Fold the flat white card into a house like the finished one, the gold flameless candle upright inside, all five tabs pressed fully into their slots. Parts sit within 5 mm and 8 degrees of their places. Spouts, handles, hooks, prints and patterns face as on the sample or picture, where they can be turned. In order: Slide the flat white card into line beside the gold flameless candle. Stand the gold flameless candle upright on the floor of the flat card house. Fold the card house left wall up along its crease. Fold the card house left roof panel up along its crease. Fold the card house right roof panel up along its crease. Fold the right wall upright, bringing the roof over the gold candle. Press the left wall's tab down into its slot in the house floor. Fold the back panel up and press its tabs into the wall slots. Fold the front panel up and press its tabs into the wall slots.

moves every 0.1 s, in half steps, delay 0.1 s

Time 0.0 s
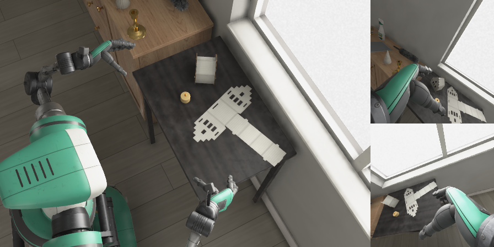C564 R530828361474560576595528511096t515488623i521606624m504606625r487607622l472604602e488856271 L455821469586549486481505402096t515512623i521394624m504394625r487393622l472396602e362868470

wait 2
L501504504500504503500
L506512510499510508500e517510504
L510520515500518516500e529518509
L517526517502524517500e534518508
L522532516502530520500e540518510
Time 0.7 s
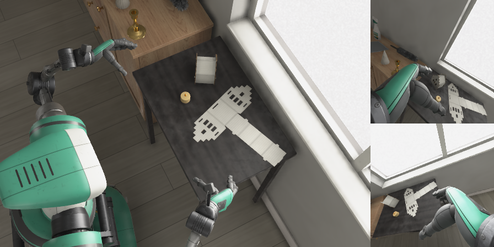C564 R530829361474560576595528511096t515488623i521606624m504606625r487607622l472604602e488856271 L457824471580556477471503404096t515512623i521394624m504394625r487393622l472396602e367871471

L525532510506536522500e547518511
L525532504507538520500e549514510
L525528502507538517500e545510508
L523524499509534513500e539506508
L519516497508528509500e529504506
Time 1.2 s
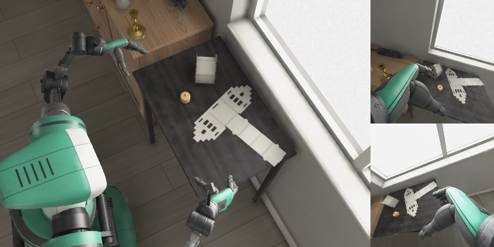C564 R530828361474560576595528511096t515488623i521606624m504606625r487607622l472604602e488856271 L463833473557571458440500420096t515512623i521394624m504394625r487393622l472396602e379874474

L511510498505518506500e520502504
L504502499503508503500e510500502
hold
L499498498
hold
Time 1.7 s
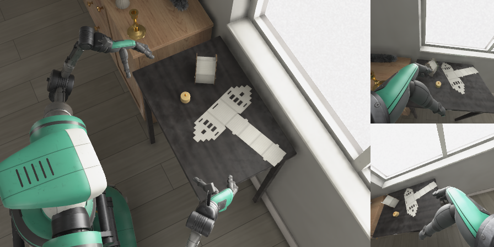C564 R530828361474560576595528511096t515488623i521606624m504606625r487607622l472604602e488856271 L465835472549574454431500427096t515512623i521394624m504394625r487393622l472396602e382874475

hold
R498498501
R497496503503500503500
R494494508508500506500
R491492514512498511500e497502497
R486488518517498517500e498498494
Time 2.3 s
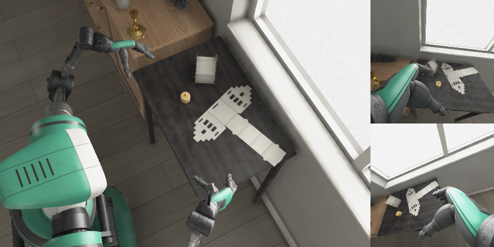C564 R528827363471554579594532513096t515488623i521606624m504606625r487607622l472604602e488856271 L465835472549574454431500427096t515512623i521394624m504394625r487393622l472396602e382874475

R483482520523500523500e498500494
R480478523527500527500e499506498
R479472524530498535500e497504497
R477466525534498542500e498502494
R476458524538498549500e498504494
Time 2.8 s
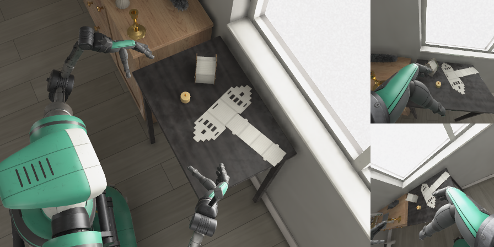C564 R522819370458522588581553525096t515488623i521606624m504606625r487607622l472604602e487857270 L465835472549574454431500427096t515512623i521394624m504394625r487393622l472396602e382874475

R477450520542498556500e496506495
R482444516543496564500e496506495
R489440509544496571500e496506495
R498436501545496581500e496506493
R510430494547494589500e496506493
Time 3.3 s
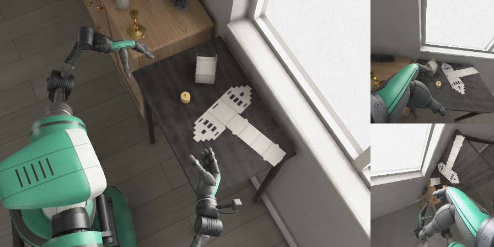C564 R518801374463459583536576553096t515488623i521606624m504606625r487607622l472604602e486858269 L465835472549574454431500427096t515512623i521394624m504394625r487393622l472396602e382874475

R524432484546490598500e495508494
R537438475546488604500e495506494
R553446469544484610500e493506492
R570460462545480618500e495508494
R585474460548478621500e495510494
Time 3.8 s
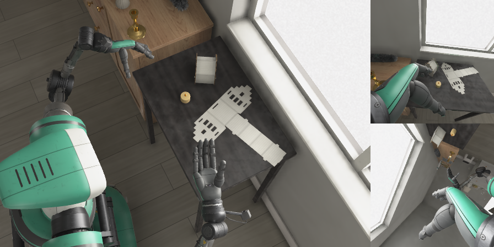C564 R533784366523420555459544580096t515488623i521606624m504606625r487607622l472604602e485859267 L464835472549574454431500427096t515512623i521394624m504394625r487393622l472396602e382874475

R592494459549476625500e495510494
R576508478542478617500e496506495
R541514504536482601500e497502497
R510516520535486591500e500502500
R499520523537488587500
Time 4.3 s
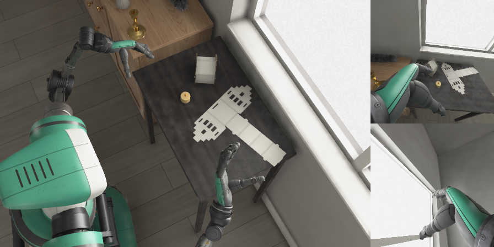C564 R551787362582461541444455570096t515488623i521606624m504606625r487607622l472604602e484860266 L465835472549574454431500427096t515512623i521394624m504394625r487393622l472396602e382874475

R493524519540488585500e500498500
R491530514546488582500e500494497
R502532506550496581500e505498509
R525544507544502584500
R532560515534506584500
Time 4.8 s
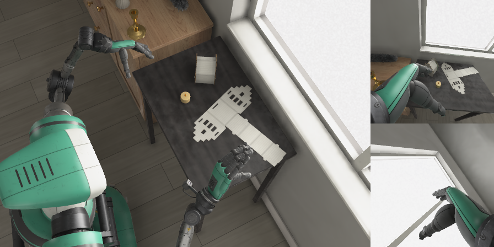C564 R553798366589515543499407536096t515488623i521606624m504606625r487607622l472604602e486860268 L464835472549574454431500427096t515512623i521394624m504394625r487393622l472396602e382874475

R520578523524506585500
R504586529516506582500
R501582537496498568500e520496544
R500570548474484549500e520494549
R495558555468470536500e518494554
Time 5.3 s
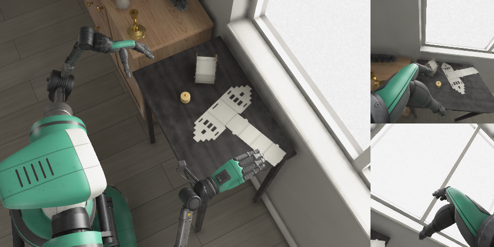C564 R554822375561567543558426534096t515488623i521606624m504606625r487607622l472604602e491859280 L465835472549574454431500427096t515512623i521394624m504394625r487393622l472396602e382874475

R492554542474468537500e513492545
R493558519480476544500
R490554504484480549500
R482544500489478547500
R474532501490476543500
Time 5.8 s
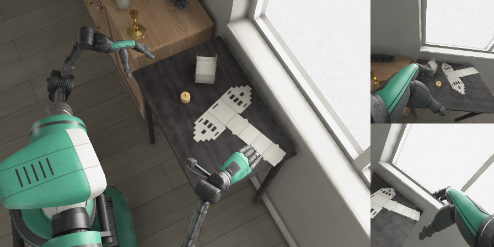C564 R550837381517591538569461562096t515488623i521606624m504606625r487607622l472604602e493856289 L465835472549574454431500427096t515512623i521394624m504394625r487393622l472396602e382874475

R469524501492476539500
R466516501495476534500e505486512
R469510498497476530500e502484506
R472504498498478525500
R472498498500480521500
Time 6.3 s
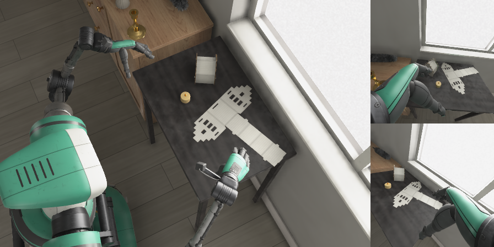C564 R540842381481593532561485578096t515488623i521606624m504606625r487607622l472604602e494853293 L465835472549574454431500427096t515512623i521394624m504394625r487393622l472396602e382874475

R476498497500484518500
R482496497502486514500
R486496499502488511500e501492502
R489498499501492507500
R495496497
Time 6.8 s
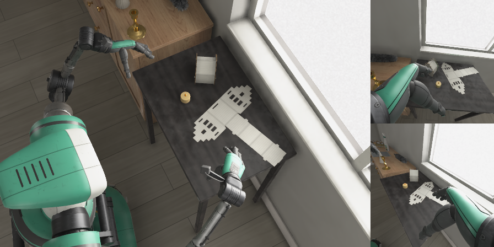C564 R534841380465589530552492585096t515488623i521606624m504606625r487607622l472604602e495852294 L465835472549574454431500427096t515512623i521394624m504394625r487393622l472396602e382874475

hold
hold
hold
hold
Re500514518
R498500501e499528535
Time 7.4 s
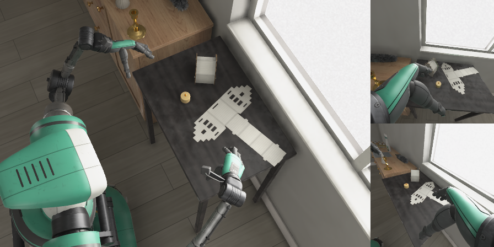C564 R534841380465589530552492585096t515488623i521606624m504606625r487607622l472604602e495853296 L465835472549574454431500427096t515512623i521394624m504394625r487393622l472396602e382874475

Re497530542
R500500500e497526542
Re496522544
Re497516532
hold
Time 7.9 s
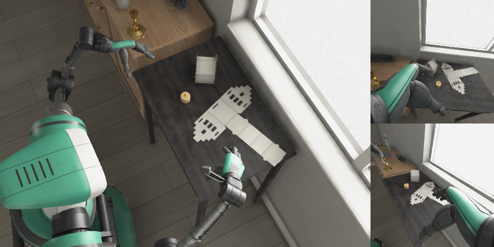C564 R534841380465589530552492585096t515488623i521606624m504606625r487607622l472604602e493860306 L465835472549574454431500427096t515512623i521394624m504394625r487393622l472396602e382874475

hold
hold
B501500502
R500500500 B503499512
B507498526
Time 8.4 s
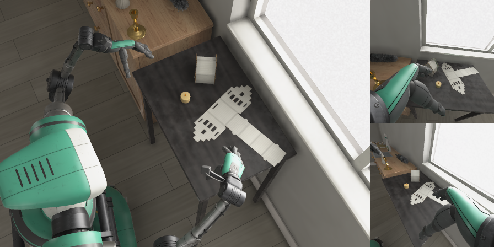C564 R534841382465589529551492586096t515488623i521606624m504606625r487607622l472604602e495860308 L463835473549574455432500426096t515512623i521394624m504394625r487393622l472396602e381874475

B511497541
B515496554
B517495563
B518495568
B519495570
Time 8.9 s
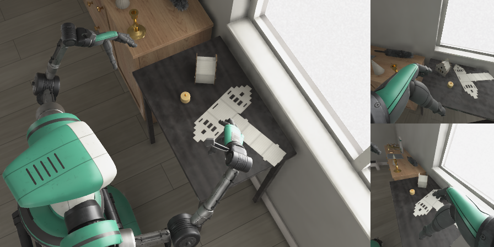C564 R533841412459589521532492594096t515488623i521606624m504606625r487607622l472604602e509860331 L445835486557574466449500414096t515512623i521394624m504394625r487393622l472396602e364874471

B519495569
B517496564
B514496555
B511497543
B508498529
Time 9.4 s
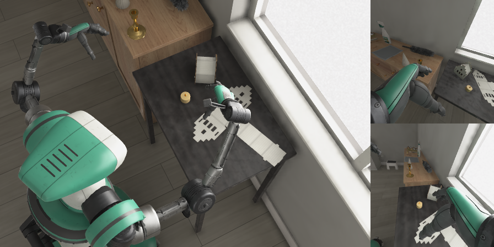C564 R524841443456589511510492599096t515488623i521606624m504606625r487607622l472604602e519860359 L422835496564574480470500405096t515512623i521394624m504394625r487393622l472396602e346874462

B504499513
hold
hold
hold
hold
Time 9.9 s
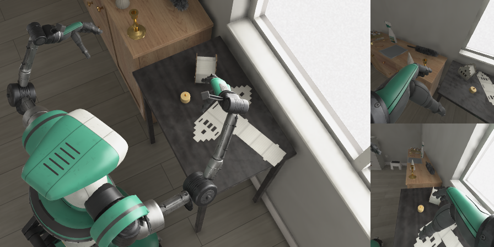C564 R523841446455589511508492599096t515488623i521606624m504606625r487607622l472604602e520860361 L420835496564574481472500404096t515512623i521394624m504394625r487393622l472396602e345874461

hold
hold
Li499500500m500513500r500505501
Li496500500m500539491r500528499l501515506
Li495500500m501557468r501560478l505546502
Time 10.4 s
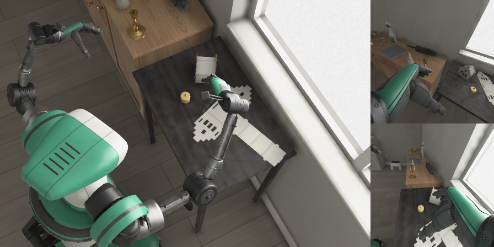C564 R523841446455589511508492599096t515488623i521606624m504606625r487607622l472604602e520860361 L420835496564574481472500404095t515512623i520394624m504409625r487402623l472398604e345874461

Li495500500m502547453r502559452l507563478
Lm502524459r504536447l506548454
Ll503521458
Ll501502479
Lr500499497l500498494
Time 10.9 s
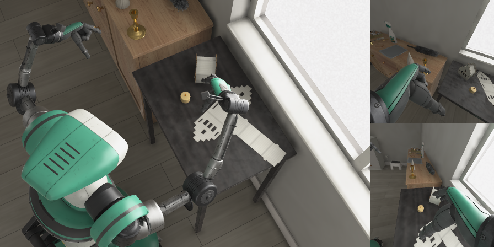C564 R523841446455589511508492599096t515488623i521606624m504606625r487607622l472604602e520860361 L420835496564574481472500404072t515512623i515395624m506457575r490460567l478462563e345874461

R511506501500502500500 L508510506499500498500t500496501i500510501l501499496
R544524504500510500500 L530534519496500498500t500490502i500515502
R575542509500516500500 L549556529492500497500t500489501i500514501
R589550510500520500500 L560568532489502496500t500487500i500506500
R589556510500522500500 L566570530492502497500t500498500i500503500
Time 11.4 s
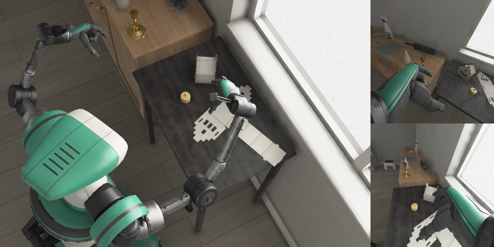C564 R537849448456589515518492598096t515488623i521606624m504606625r487607622l472604602e521860359 L429845502565572476471495405052t515500625i515410625m506457575r490460566l479461560e345877460

R583564509500524500500 L571568523495504497500t500486501i501516500m500500498r500500498l500500498
R569576511500524500500 L576566513496504498500t500497500i500501500m500500499r500501500l500499500
R550590512502524499500 L579564505496506498500t500488500i500509500m500500499r500500499l500500499
R530600513502524499500 L580560497499506498500t500503499i500492500m500500501r500500501l500500501
R511606512499524498500 L581556490500508500500i500495500
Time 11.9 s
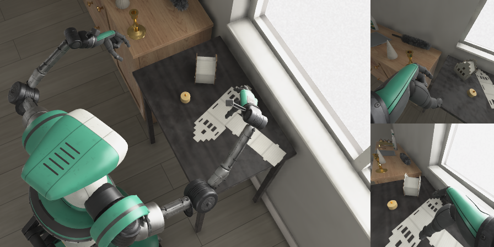C564 R553871452461589524539492592096t515488623i521606624m504606625r487607622l472604602e520869356 L450863505565570470465491407037t515490625i515418626m506457573r490460565l479461559e347876462

R495602510499522498500 L586552480503510500500
R489592509500518500500 L587548474503510500500
R488570508500514500500 L584544468504512499500
R493536504 L585538463506512498500
L586534456507514499500
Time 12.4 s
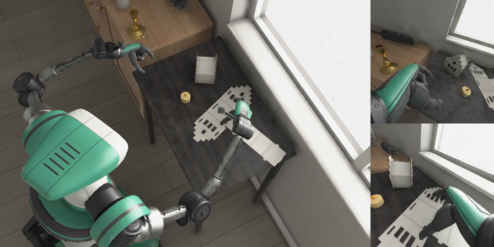C564 R552892454465589529552492585096t515488623i521606624m504606625r487607622l472604602e516882351 L473876498561571465455494411046t515495624i515412626m506457574r490460566l478461559e356873469

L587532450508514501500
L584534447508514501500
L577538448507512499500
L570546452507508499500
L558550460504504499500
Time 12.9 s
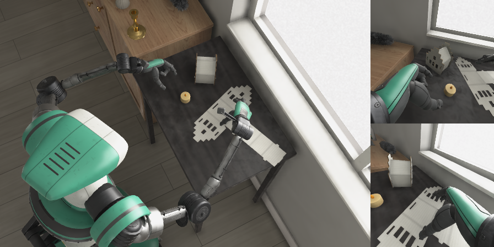C564 R552892454465589529552492585096t515488623i521606624m504606625r487607622l472604602e516882351 L494887484556574463445499416046t515495624i515412626m506457574r490460566l478461559e375884470

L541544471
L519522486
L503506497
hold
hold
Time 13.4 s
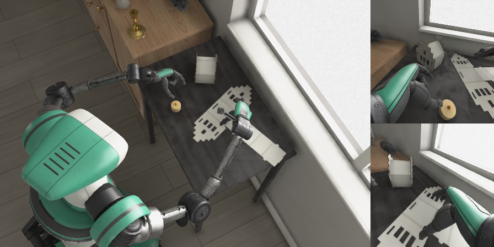C564 R552892454465589529552492585096t515488623i521606624m504606625r487607622l472604602e516882351 L500893481556574463445500417046t515495624i515412626m506457574r490460566l478461559e379888468

hold
L481500479
L463500458
L458500452
L464500459
R500500500 L480500475
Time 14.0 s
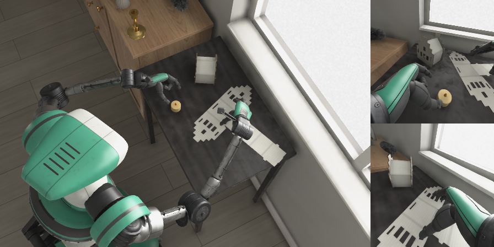C564 R552892454465589529552492585096t515488623i521606624m504606625r487607622l472604602e516882351 L493894473556574463445500416046t515495624i515412626m506457574r490460566l478461559e370888466

hold
hold
hold
R500526506 L515520490t500497500i500502500
R499552511 L530540476t500495500i500504500
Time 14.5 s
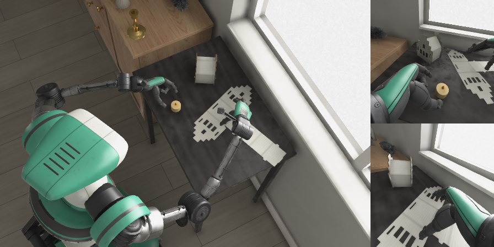C564 R552892454465589530552492585096t515488623i521606624m504606625r487607622l472604602e516883351 L492894471556574463445500417046t515495624i515412626m506457574r490460566l478461559e371889465

R499558511 L533544477t500495500
R501544507 L525532483t500495500i500504500
R501532502 L512516489t500496500i500504500
R500520500 Lt500496500i500504500
R499516498 Lt500497500i500505500
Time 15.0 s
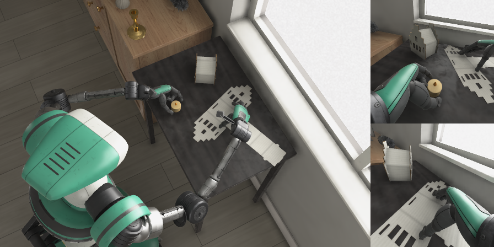C564 R552904456465589530552492585096t515488623i521606624m504606625r489608621l472604602e513886352 L498902466556574463445500417036t515488624i515418626m506457574r490460566l478461559e375893463

Lt500497500i500505500
Rr498499501 L501502502t500497500i500505500
Lt500496500i500505500
Rt498500500r497498501 Lt500496500i500505500
Lt500496500i500506500
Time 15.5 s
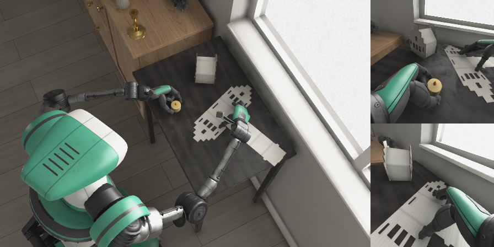C564 R552904456465589530552492585096t516488623i521606624m504606625r489608622l472604602e513886352 L498903466556574463445500417027t515483624i515425626m506457574r490460566l478461559e375893463

Lt500496500i500506500
Lt500501500i500501500
Rt498500500r497498500 Lt500495499i500506498m500500499r500500499
L503500503t501489498i501511497m500500497r500500497l501500497
Lt501484497i501514496
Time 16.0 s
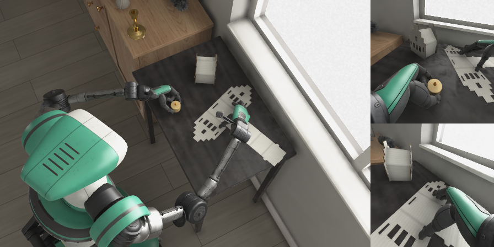C564 R552904456465589530552492585096t516488623i521606624m504606625r488608621l472604602e513886352 L498903466556574463445500417024t515482624i515430625m506457573r490460565l479461559e375893463

Rr497497501 Li502513497m500500497r500500497
R499516498r496497501 Li502514497m500500497r500500497l501500497
Rt498500500 Lm500500497r500500497
Rr496497502 L500490500m500500497r500500497
L501474502m500500497r500500497l500500498e505488512
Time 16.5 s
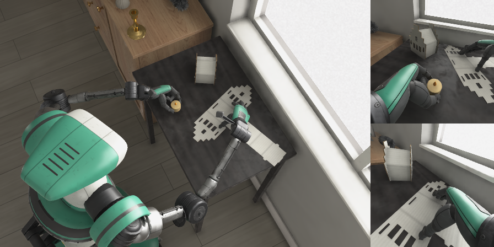C564 R552904456465589530552491585096t515487623i521606624m504606625r487607621l472604602e513886352 L498902466556574463445500417023t515481624i515430625m506456568r490460561l479461555e375893463

R490514485498506501500t498501500 L503466500500502500500
R472512466498512501500 L503468500500504500500m500500497r500499497l500499498
R455512446498516501500r498496501 L505470496498508501500
R443512433497520503500e481550415 L509468492500510500500
R438512427497522503500t497500500r499495501e477546414 L517476483500512500500m500499498r499499499l500499499
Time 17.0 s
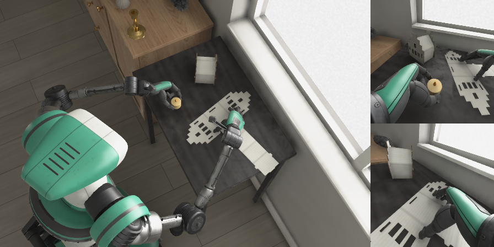C564 R544903446470589534561491578096t516488623i521606624m504606625r486608621l472604602e511895339 L499893465554574460441500420023t515481624i515430625m506456565r491459557l479460552e378890466

R437512428498522501500r500495501 L526486472500514500500
R438512429500524503500t497500500 L531494465500514500500
R438512429498524504500r500495501 L531498462500512500500m500499499r500498499l500499499
R443512435497520503500 L529498464500512500500
R451512447497516503500 L531498462500512500500
